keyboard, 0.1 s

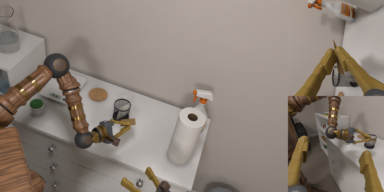R 116 941 586, -65 7 76, 74 30 61, 100. L 81 1052 900, 79 18 58, 20 83 -52, 0. Camera 1212, 10 69 72, 99 -15 0

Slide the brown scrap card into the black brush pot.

L> a1 r9 w12 k3 q1 l1
